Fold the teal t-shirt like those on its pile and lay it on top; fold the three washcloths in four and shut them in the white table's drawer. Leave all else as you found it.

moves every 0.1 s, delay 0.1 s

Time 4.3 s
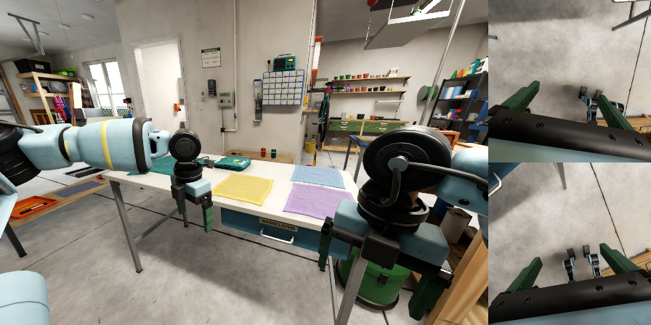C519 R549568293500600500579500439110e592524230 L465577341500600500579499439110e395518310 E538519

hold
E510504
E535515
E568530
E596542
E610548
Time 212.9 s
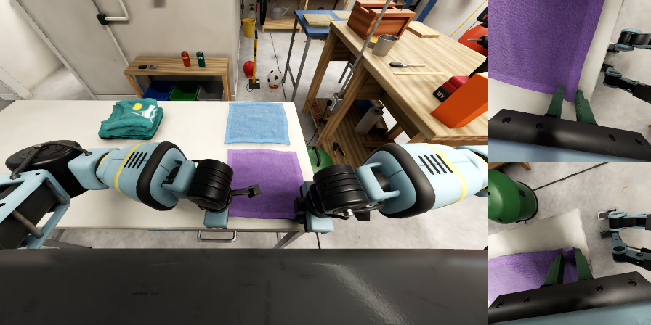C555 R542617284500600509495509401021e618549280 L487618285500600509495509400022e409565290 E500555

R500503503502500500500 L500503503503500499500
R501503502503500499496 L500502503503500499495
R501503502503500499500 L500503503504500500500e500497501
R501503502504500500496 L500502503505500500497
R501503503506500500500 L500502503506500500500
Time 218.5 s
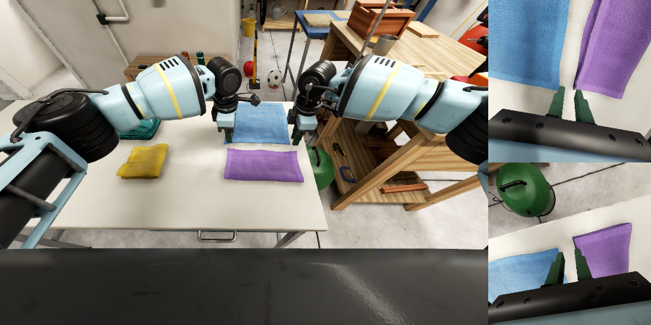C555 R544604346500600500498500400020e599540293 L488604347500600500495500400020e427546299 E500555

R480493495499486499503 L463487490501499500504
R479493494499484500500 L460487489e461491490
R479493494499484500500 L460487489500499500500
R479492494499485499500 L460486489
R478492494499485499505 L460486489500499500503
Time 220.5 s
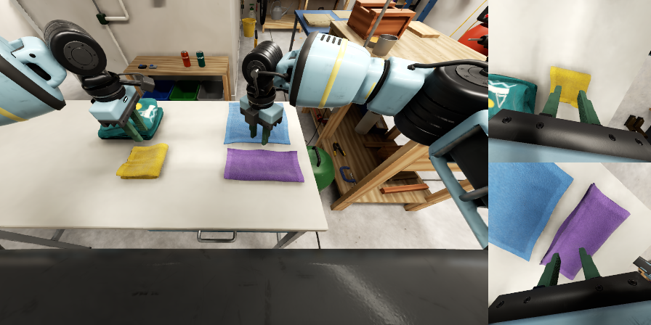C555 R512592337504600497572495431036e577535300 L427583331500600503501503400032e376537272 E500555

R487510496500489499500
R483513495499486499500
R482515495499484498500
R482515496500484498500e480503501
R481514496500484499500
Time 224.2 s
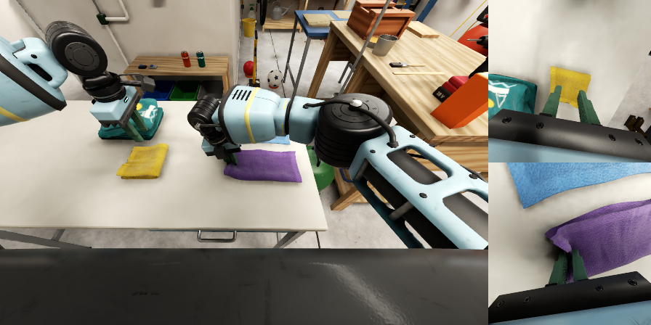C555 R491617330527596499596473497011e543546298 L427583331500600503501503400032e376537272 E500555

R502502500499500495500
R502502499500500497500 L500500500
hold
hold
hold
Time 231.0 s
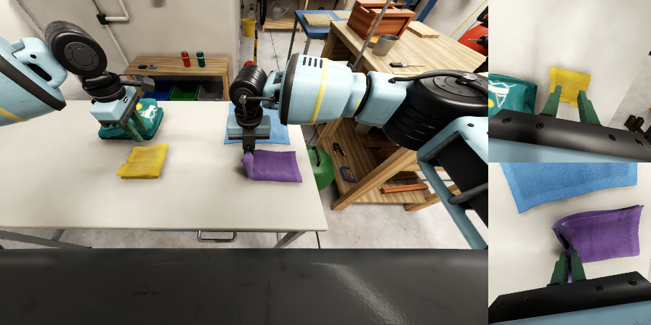C555 R505599330499600501600501501008e574538300 L427583331500600503501503400032e376537272 E500555

R527492499499500513500
R528496499500500513500
R528501499500500514500
R527506498499500514500
R527510499499500514500
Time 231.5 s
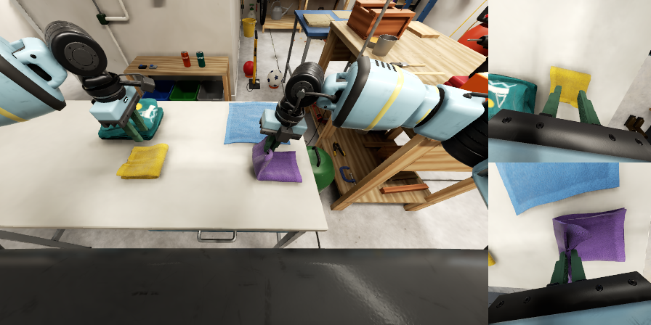C555 R521597329474597500597526501008e600542293 L427583331500600503501503400032e376537272 E500555

R526512499500500514500
R525515499500500513500
R523517499500500512500e526513477
R522520499500500511500
R519521499500500509500
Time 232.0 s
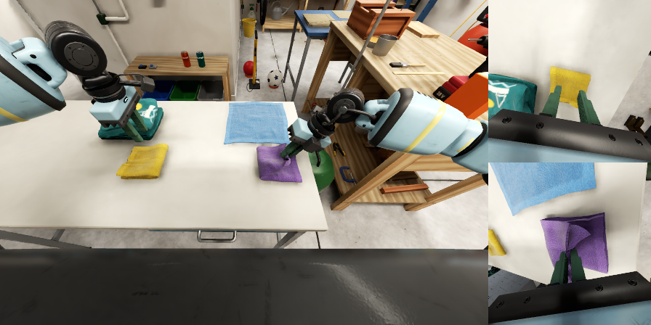C555 R534604329451587500587549501007e618550280 L427583331500600503501503400032e376537272 E500555

R515518500500500507500
R510514500500500505500
R505508500
hold
hold
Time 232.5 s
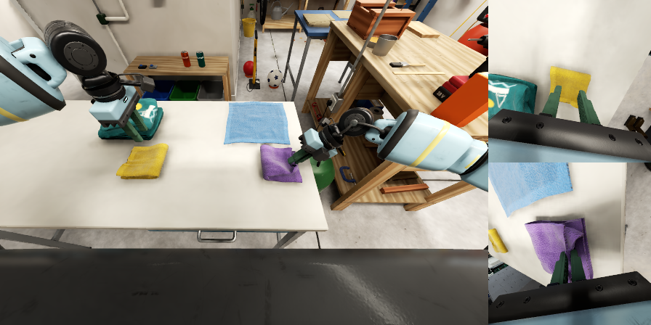C555 R540612329443582500582557501007e624556273 L427583331500600503501503400032e376537272 E500555

R502500497
R503500495499500500511
R503499496
R502496498500500500506
R502496498500500499500
R502498498500500498500
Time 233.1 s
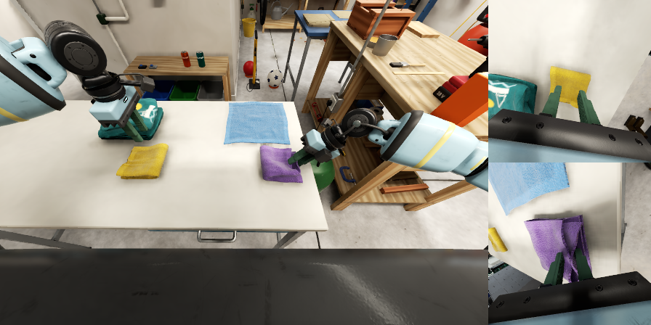C555 R542611327443582499582557501022e625556272 L427583331500600503501503400032e376537272 E500555

R506500496500500497500
R511500494500500495500
R517500492500500491500
R521500490500500488500
R522499491500500486500
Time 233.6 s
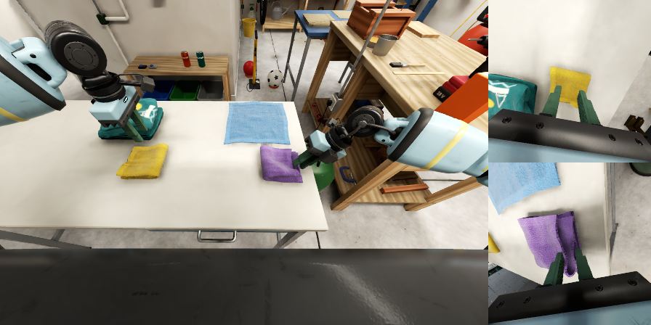C555 R547610324451587499587549501022e627553270 L427583331500600503501503400032e376537272 E500555

R519497493500500485500
R510493497500501485500
R503488501500503486504e490486514
R499482504499505488500
R498479506499507489500
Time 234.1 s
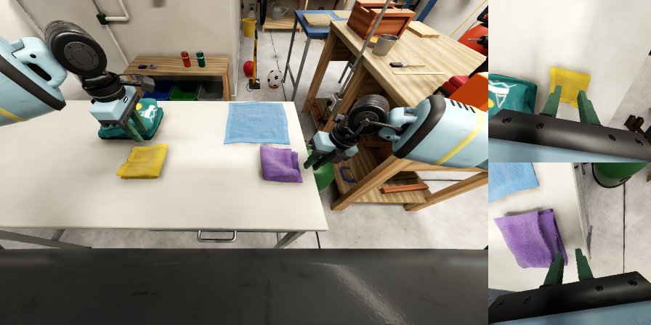C555 R554607322475597501597525499026e627547272 L427583331500600503501503400032e376537272 E500555

R498478507499508491500
R498478508499508493504
R498482507500506496500
R498488506500504497500
R499494503
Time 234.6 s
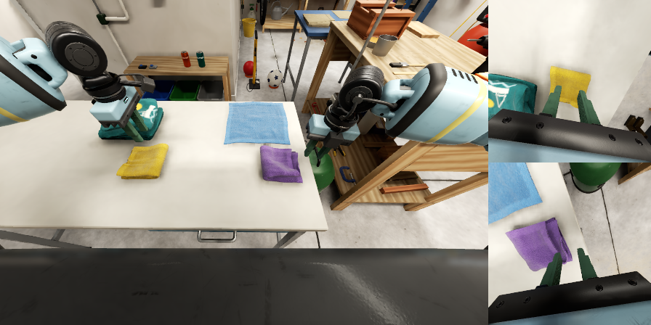C555 R553596325490600502598510485030e621541279 L427584331500600503501503400032e376537272 E500555

hold
hold
R499500503500504500500 L504500501
R498500507500508500500 L509500503501500500500
R497501511500512500500 L514501505
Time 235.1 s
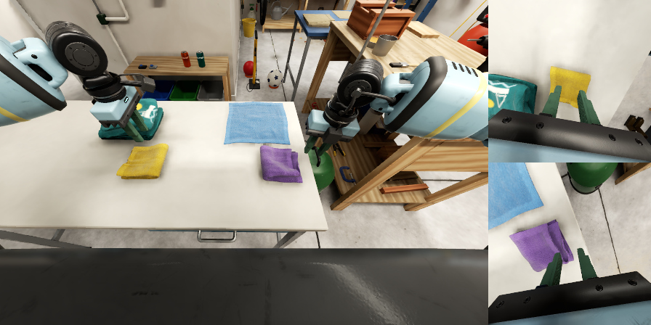C555 R553595327492600502598508481030e619540280 L428583331500600503501503400032e376537272 E500555

R496501514500515500500 L518502506
R496501515500516499500 L520503506
R496501514499517499500 L521503507501500500500
R496501514500517500500e490496508 L521504508
R496501514500517500500 L522505508e514499512
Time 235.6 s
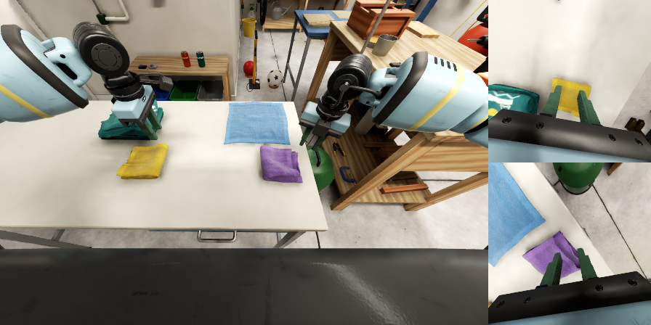C555 R551595334493600503589507455030e614540284 L437585334500600504500504400032e382538278 E500555

R496501514500517499500 L522507508501500500500
R495502513500516499500 L523507509
R495502514500516500500 L523508510
R495502513500517500500 L524509510
R495502513501517500500 L525510510
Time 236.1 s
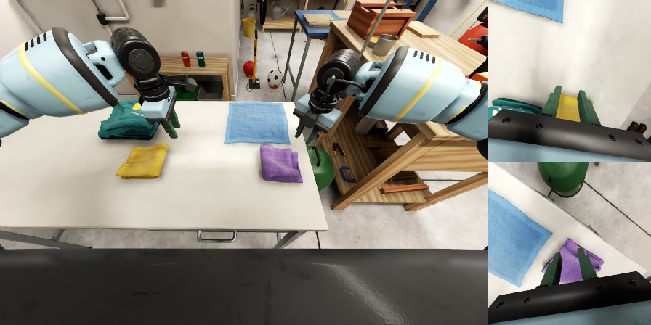C555 R548596341495600504570506429030e609539288 L450588339500600505501505400032e391539285 E500555

R495503513501517500500 L525510511501499500500
R494503512500517500500 L525510512
R494503512500516500500 L525512512501500500500
R494503512500516500500 L525513511e524503510
R495505512501517500500 L526514512e525503509
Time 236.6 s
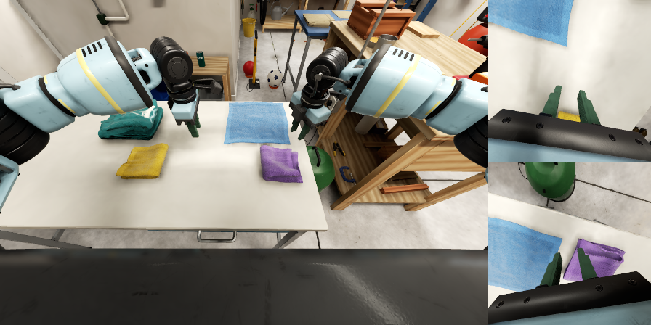C555 R545597348497600506544506410030e602540292 L464594345500600506501506400032e404542292 E500555

R495509512501517499500 L527516513
R495514511500516499500 L527521513501500500500
R494521510500515500500 L527526514
R494528509501515500500 L526530514
R496526507501512500500 L521526511
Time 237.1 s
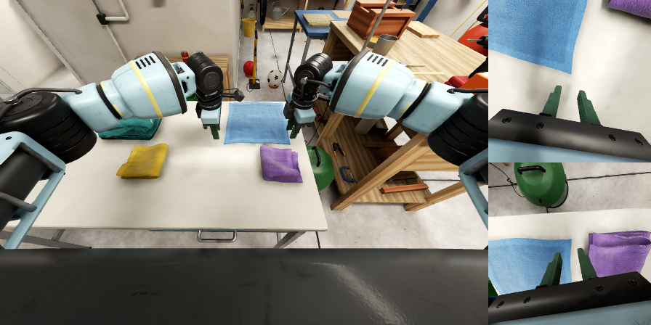C555 R542604355499600506514506401030e595544295 L478605352500600507501507400032e420546298 E500555

R497518504501508500500 L514518508
R498509502 L507510504
hold
hold
hold
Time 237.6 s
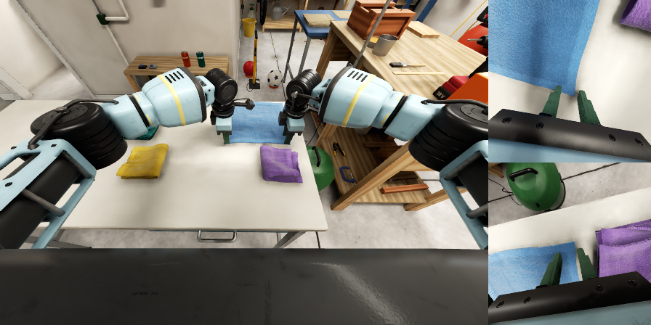C555 R540612357500600508501508400030e591548296 L485613356500600507501507400032e429551298 E500555

R500508501 L500507502
R500515502 L500514504
R500514502 L500514503
R500507501 L500508501
hold
